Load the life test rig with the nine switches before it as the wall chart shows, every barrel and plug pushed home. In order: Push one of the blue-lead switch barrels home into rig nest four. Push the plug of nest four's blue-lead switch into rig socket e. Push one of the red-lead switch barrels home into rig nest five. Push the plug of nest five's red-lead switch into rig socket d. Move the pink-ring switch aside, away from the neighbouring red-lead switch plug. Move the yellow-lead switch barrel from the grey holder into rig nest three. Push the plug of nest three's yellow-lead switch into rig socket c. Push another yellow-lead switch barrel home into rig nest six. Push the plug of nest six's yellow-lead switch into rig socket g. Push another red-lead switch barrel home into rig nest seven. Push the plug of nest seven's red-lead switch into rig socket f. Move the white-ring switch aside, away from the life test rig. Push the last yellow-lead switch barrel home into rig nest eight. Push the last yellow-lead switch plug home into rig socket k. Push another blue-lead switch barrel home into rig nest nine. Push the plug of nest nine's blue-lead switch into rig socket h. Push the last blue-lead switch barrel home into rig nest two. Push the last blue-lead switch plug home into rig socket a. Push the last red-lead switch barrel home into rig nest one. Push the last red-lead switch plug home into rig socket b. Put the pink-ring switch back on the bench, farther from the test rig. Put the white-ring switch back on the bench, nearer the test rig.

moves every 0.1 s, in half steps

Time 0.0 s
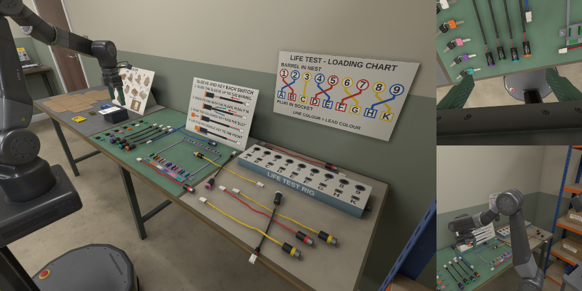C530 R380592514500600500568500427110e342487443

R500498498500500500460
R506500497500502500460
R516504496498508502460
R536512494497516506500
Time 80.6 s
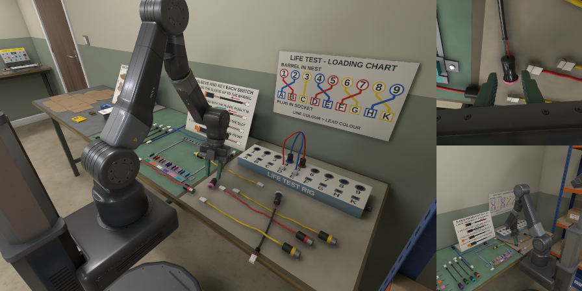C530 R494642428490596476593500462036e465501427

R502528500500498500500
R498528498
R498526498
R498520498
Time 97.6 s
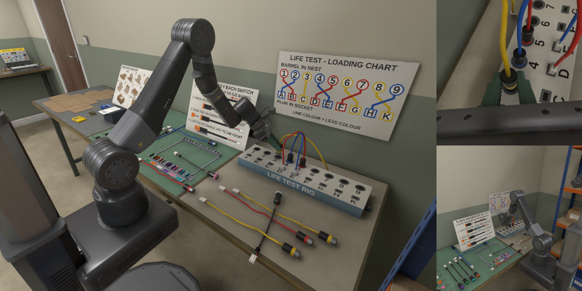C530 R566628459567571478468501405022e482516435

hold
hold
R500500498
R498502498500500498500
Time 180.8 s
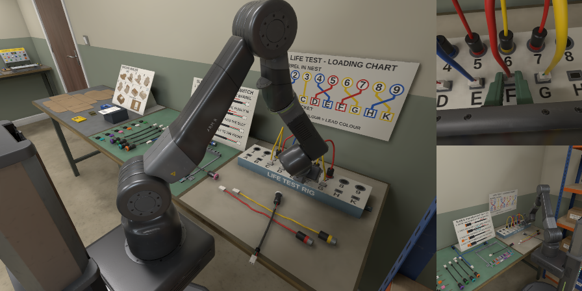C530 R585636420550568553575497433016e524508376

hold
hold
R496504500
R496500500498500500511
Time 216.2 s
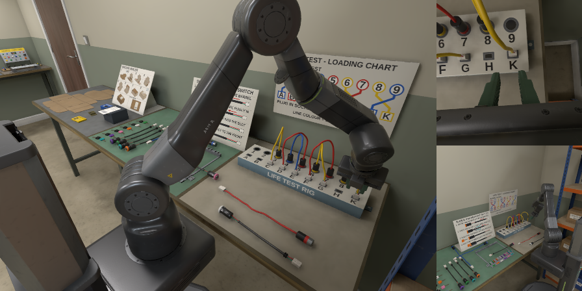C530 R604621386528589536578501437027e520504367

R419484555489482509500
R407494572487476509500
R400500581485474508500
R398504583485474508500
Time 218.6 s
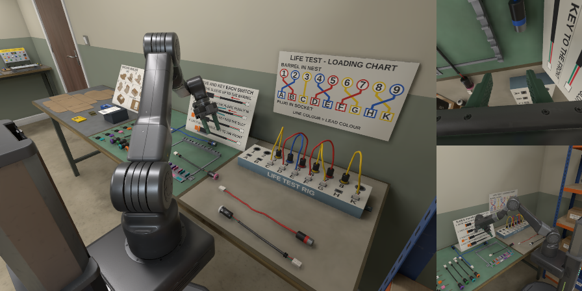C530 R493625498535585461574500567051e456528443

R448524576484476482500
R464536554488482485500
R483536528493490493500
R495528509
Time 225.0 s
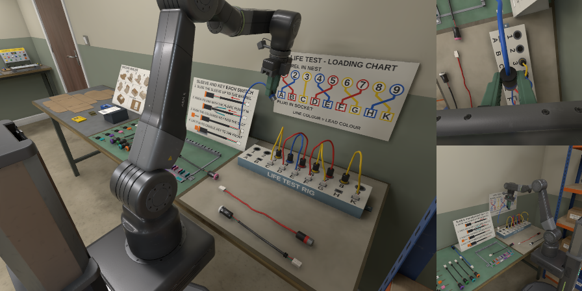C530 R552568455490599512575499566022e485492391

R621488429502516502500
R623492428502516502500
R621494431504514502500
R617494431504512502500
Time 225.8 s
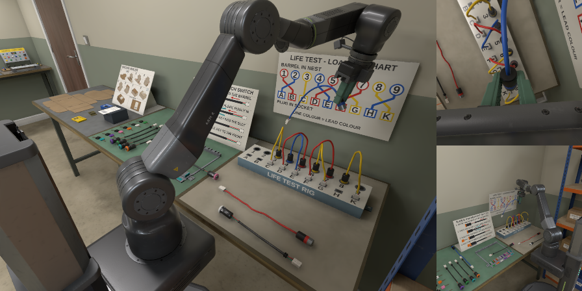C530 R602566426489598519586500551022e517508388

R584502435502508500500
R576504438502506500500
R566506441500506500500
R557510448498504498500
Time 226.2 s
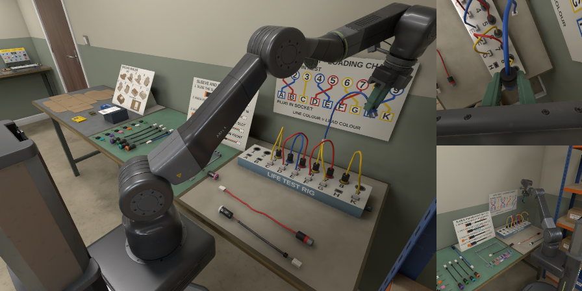C530 R618568413489597520588500547022e532520384

R542516459496504496500
R531522471496502496500
R518536480496500496500
R511556489494500497500
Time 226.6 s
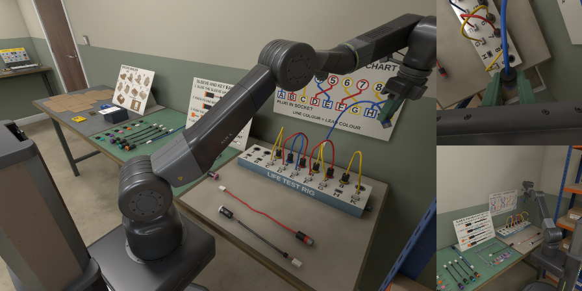C530 R625575407491598516589500546022e538527383

R504574498
R498590504502500500500
R495592507508500503500
R493586509515500506500
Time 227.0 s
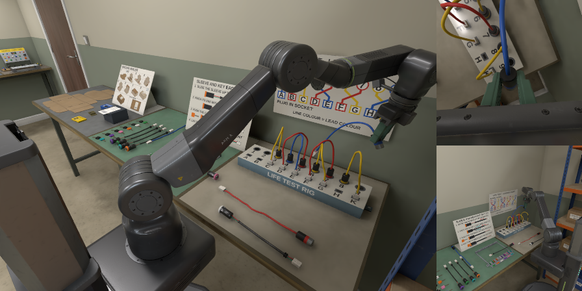C530 R625594408490598519589500546022e539527383

R493580507525502511500
R494574505534502516500
R498570498543500522500
R500570496549500525500
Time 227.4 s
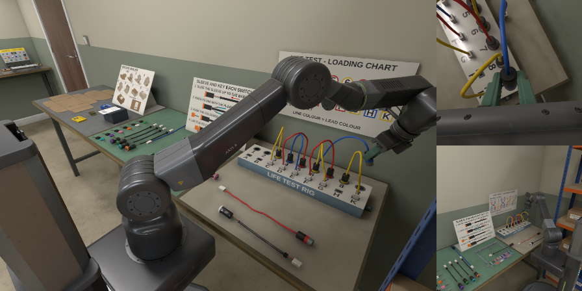C530 R625611409477587543589500546022e546535378

R501564490551500525500
R503558490547500521500
R503554490536500516500
R501550492523500512500
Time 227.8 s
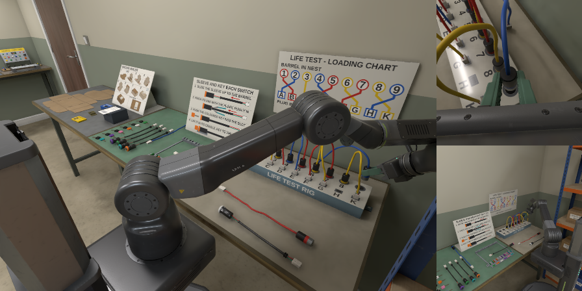C530 R626624406466567566589500546022e556552368

R500536496513500507500
R498522498506500503500
R496508498
hold
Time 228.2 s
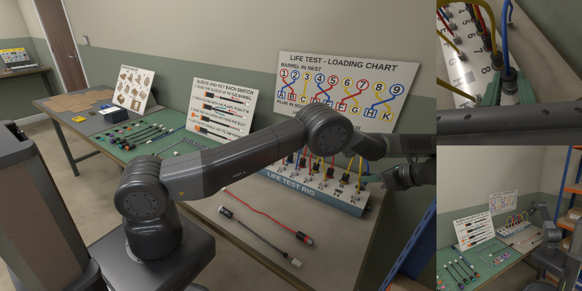C530 R626629406464563569589500546022e558559366

hold
hold
hold
hold
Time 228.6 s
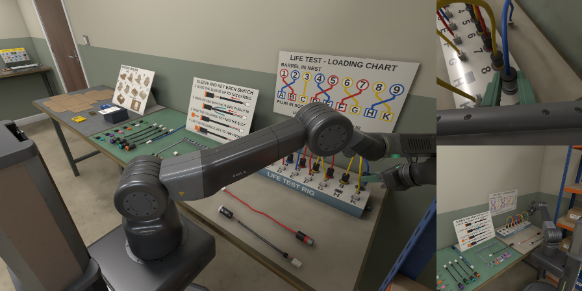C530 R626628406464563569589500546022e558559366

R496498500
R494498501
hold
hold
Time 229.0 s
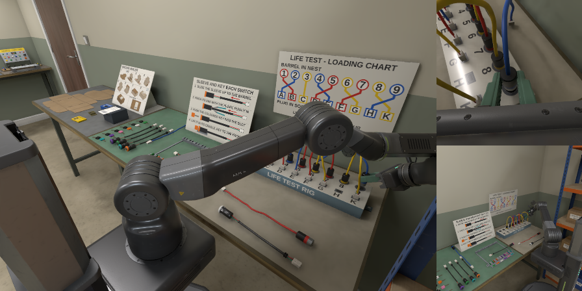C530 R626629406464563569589500546022e558558366

hold
R498500500
R496504502
R496508502
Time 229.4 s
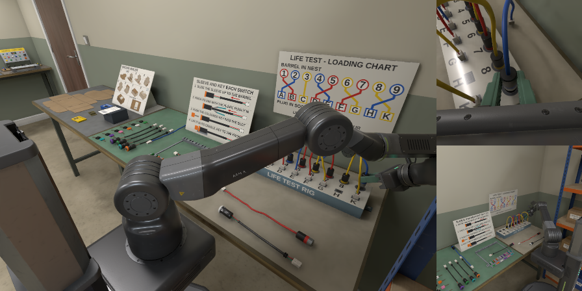C530 R626629407464563569589500546022e558559367

R496508500498500498500
R496508500
R496506500
R498508500
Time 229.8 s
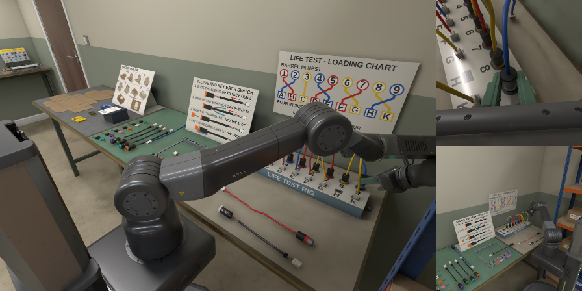C530 R626632407465564568589500546022e558559367

R498508500
R498508500
R496506500
R498508500
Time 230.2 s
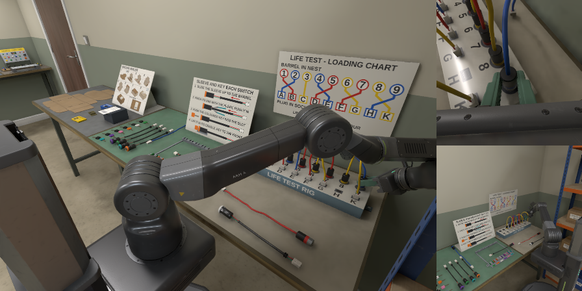C530 R626634407465564568589500546022e558560367

R498510500
R498512500
R498512500
R498514500
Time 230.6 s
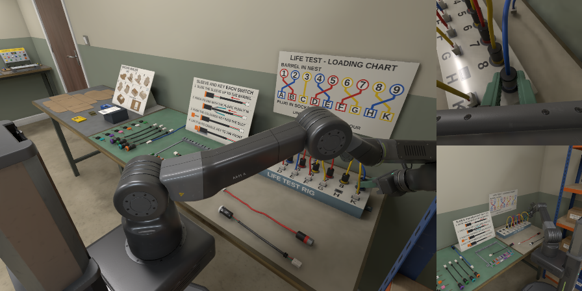C530 R626635407465563569589500546022e559562367

R498518500
R498518500
hold
hold
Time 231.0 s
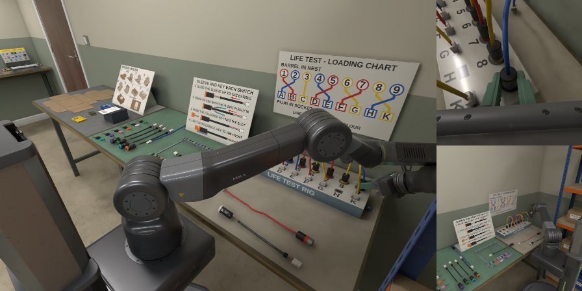C530 R626636407464563569589500546022e559563367

hold
hold
R498502500
R498498500498500500510
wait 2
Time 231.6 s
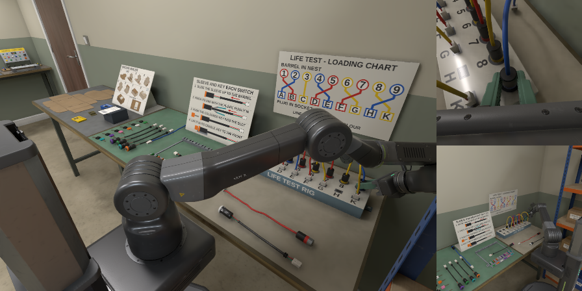C530 R626636407464564568589501546031e559563367

hold
hold
hold
hold
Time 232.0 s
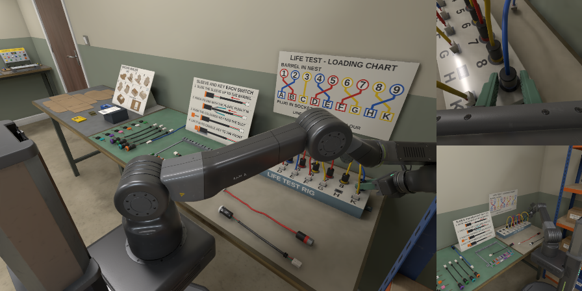C530 R626636407464564568589501546032e559563367

R498486498
R498472498
R500448500500504498500
R502430504496508496500
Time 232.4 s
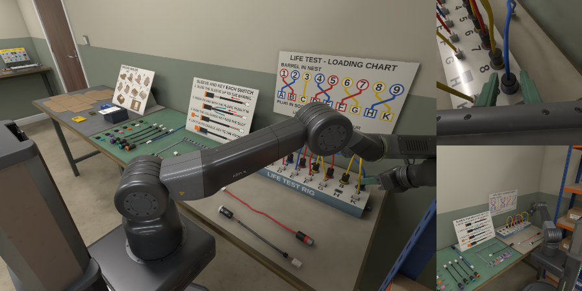C530 R626629407466564569590500544032e558559367

R509418511487520495500
R516422520479532494500
R527432531467550493500
R536446538459564494500
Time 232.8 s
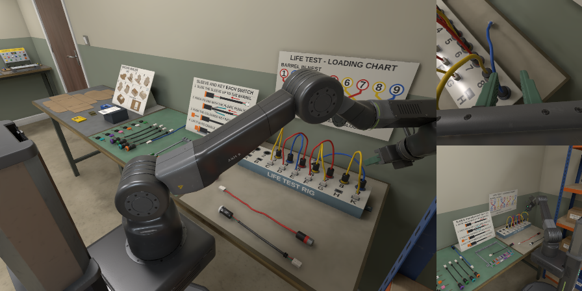C530 R631614412488578562599502516032e550541371

R535458541456572499500
R530466537454574505500
R520474536459576510500
R507482531465578514500
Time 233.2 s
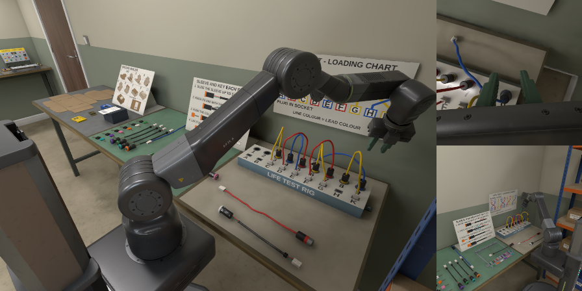C530 R637607420510593535592504461032e542531383

R493488525470580517500
R476494523476582521500
R460500520484584522500
R448504518490588521500
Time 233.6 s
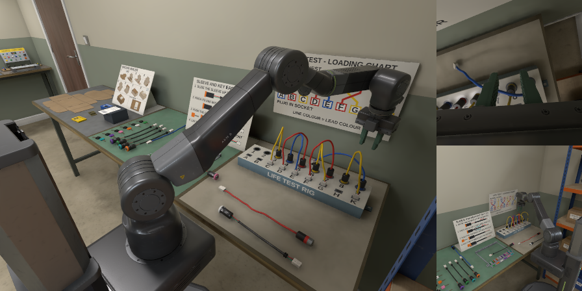C530 R631607424509599513551506414032e538531393

R438510521496588519500
R435516527500588518500
R436520537504588518500
R439526547506588517500
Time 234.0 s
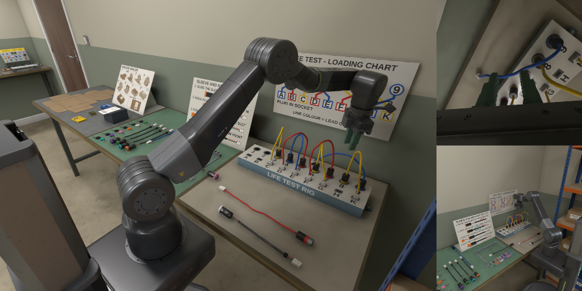C530 R618611431503600509487510401032e532527397

R446530558508588517500
R455534567512588517500
R462544576516588516500
R468552580517584512500
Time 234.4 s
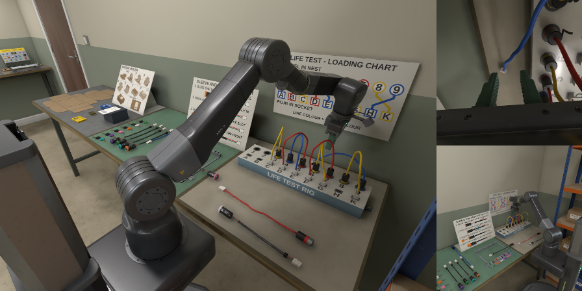C530 R609620446499598518429512431032e530527402

R477558567513566509500
R485558550511544505500
R493548529506524503500
R495530513
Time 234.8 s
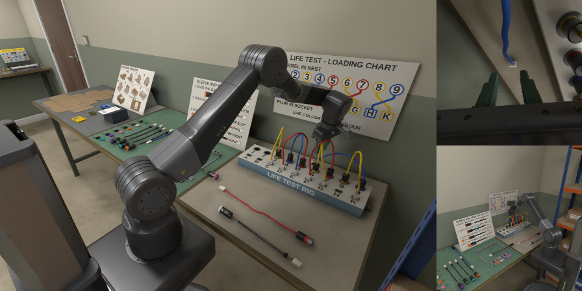C530 R607631456501597524412512455032e530532407

R498512502502502498500
R498502500
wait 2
R498498498
hold
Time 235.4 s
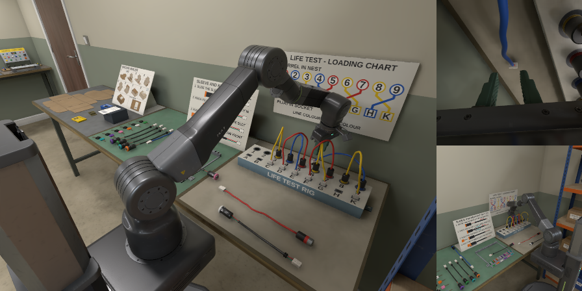C530 R607632456502597524412513455032e530532408

R492504505
R484516516500502502500
R480530520500504502500
R486538516
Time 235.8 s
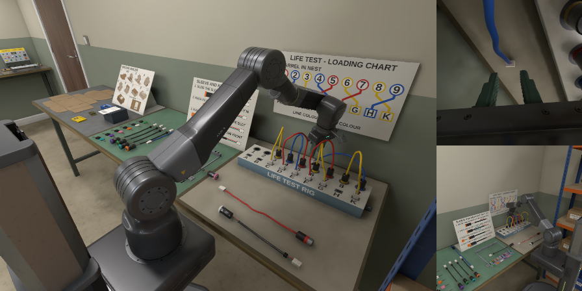C530 R604637459502597524411513457032e530534409

R493536509500502500500
R498532504
R502526500
R502526498
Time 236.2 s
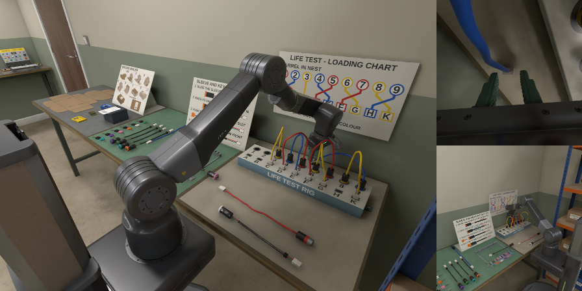C530 R604644460502597524410512457032e531538411

R502520498
R500516500
R500510500
hold
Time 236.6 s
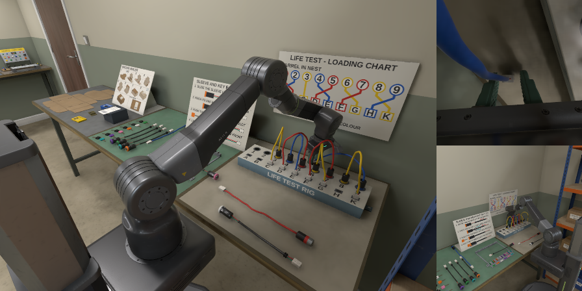C530 R605648460502597524410512457032e532540412

hold
R498498500500500500468
hold
hold
hold
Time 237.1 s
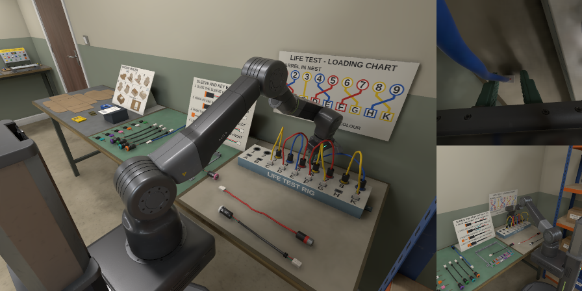C530 R605648460502597524410512457029e532541412

R498496498
hold
hold
hold
R498488498
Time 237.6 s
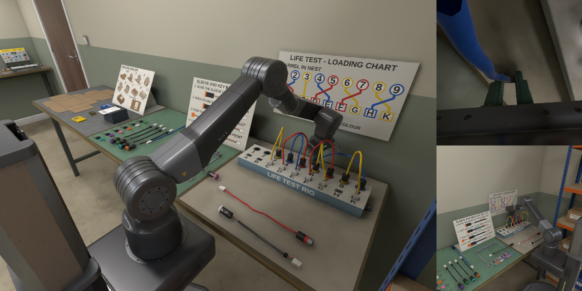C530 R605647460502597524410512457016e532540412

R496474498500498500500
R491452493500492500500
R486432485498482500500
R479410474496470498500
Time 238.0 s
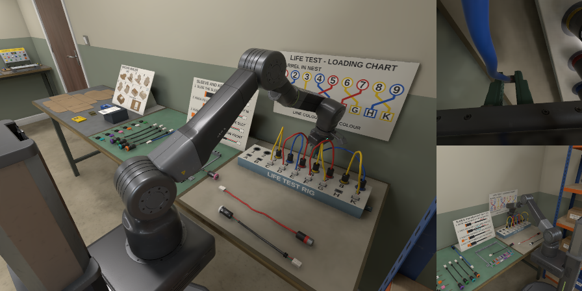C530 R603636458500597523415512449016e530534410

R470398465496460498500
R465392455494450499500
R464394448494442497500
R466396441494438497500
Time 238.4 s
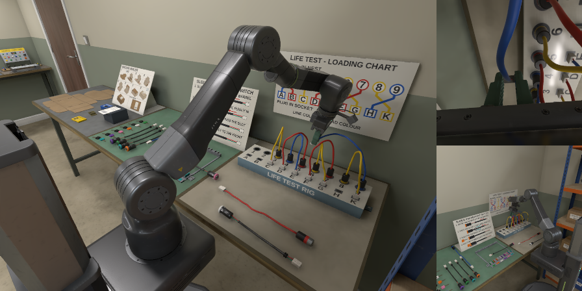C530 R596614448494598519441512420016e523520403

R467398435491436495500
R470402429491432493500
R476406424493432491500
R489418413493432487500
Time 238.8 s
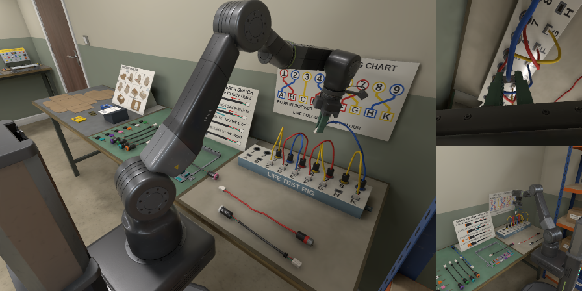C530 R591593432494599511486510401016e514507393

R502432405494432483500
R516464408496436478500
R527498413499442474500
R532538424503446468500
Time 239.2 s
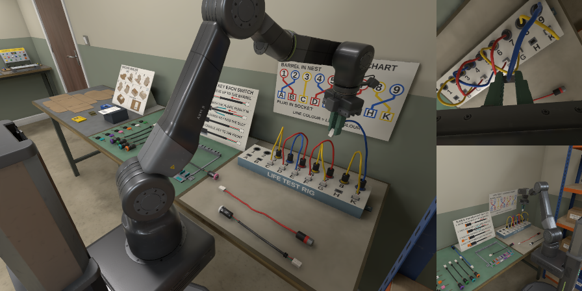C530 R595589413507599509533506406016e508500383

R531568434508448463500
R527592449514452464500
R524604463518456466500
R522612476519462470500
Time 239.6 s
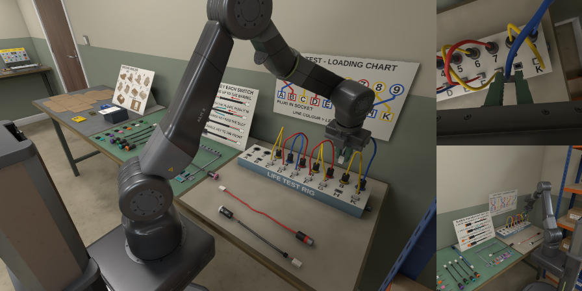C530 R602609403525593526565503424016e511499377

R516610484518468476500
R513596495514478482500
R512576501509486489500
R506552503505494493500
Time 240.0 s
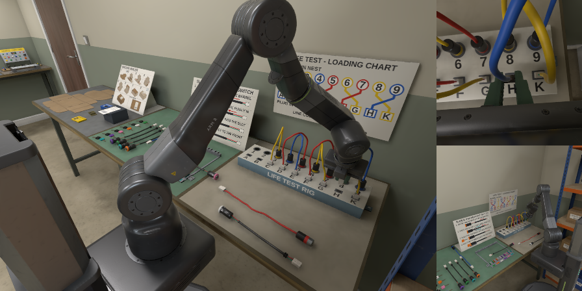C530 R605628402531588538576502435016e522507376

R502530504
R498512502
hold
hold
R498498500
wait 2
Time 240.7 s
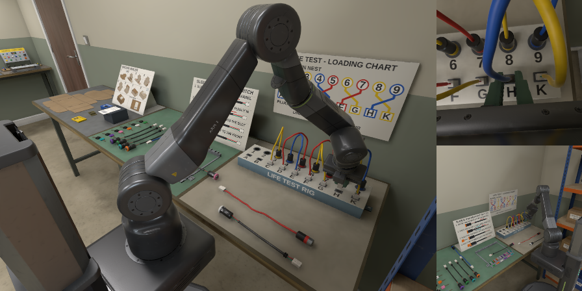C530 R605631403531587538576502435016e525510376

R498500500500498500500
R498504500
R498508498
R498508498
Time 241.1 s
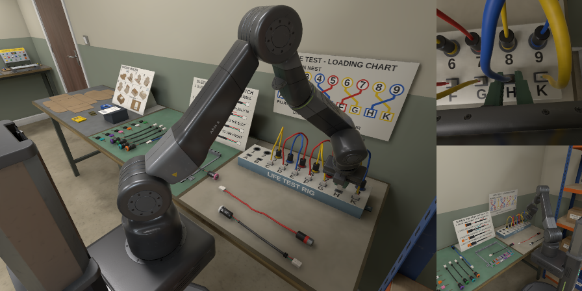C530 R605633403531587539576502435016e526510376

R498508500
R498508500
R498508500
R498508500
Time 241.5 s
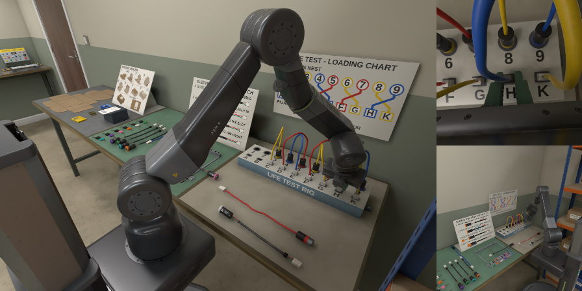C530 R605635403531587539576502435016e527512376

R498508500
R498508500
R498510500
R498512500
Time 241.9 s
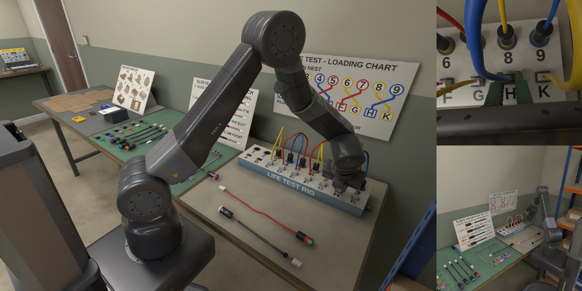C530 R606636403531587539576502435016e528513376

R498514500
R498516500498500502500
R498516500
R498514500
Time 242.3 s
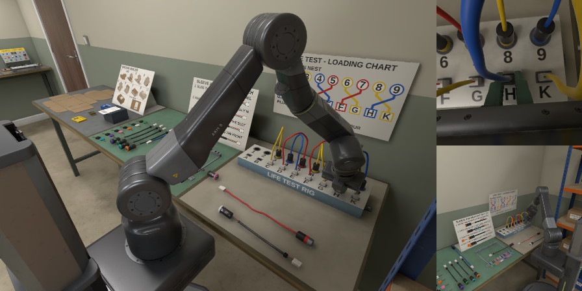C530 R606638403531587538576502435016e529514377

hold
hold
R498502500
R498498500500500500511
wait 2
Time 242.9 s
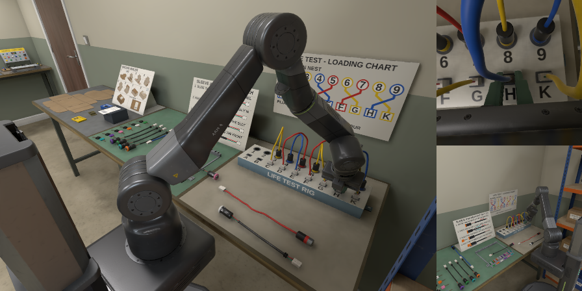C530 R606638403531587538576502435016e529513377

hold
hold
hold
R493486495
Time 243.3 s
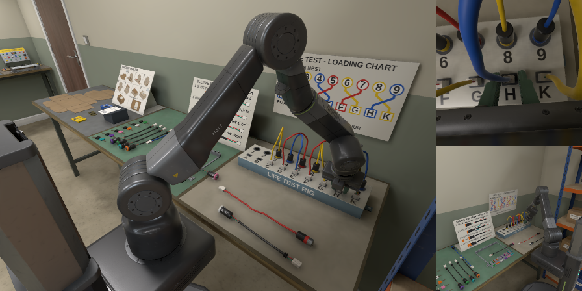C530 R606638403531587538576502435027e529513377

R489474489
R477456476
R468444467
R462440464
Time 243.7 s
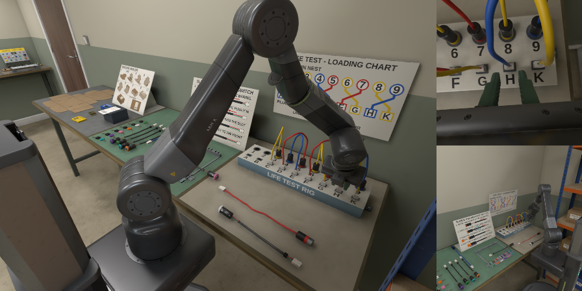C530 R601628397531587538576502435027e522507373

R458446468498498502500
R449454493498490502500
R436460521496480504540
R418466545494470505540
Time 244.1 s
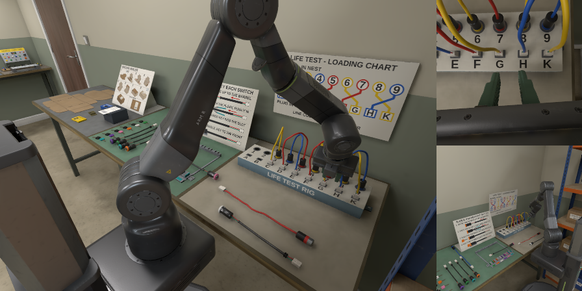C530 R589618398525588539582502443027e512499370

R406470560492464505540
R399474571490460505540
R397478573490460505540
R397480573490460505524
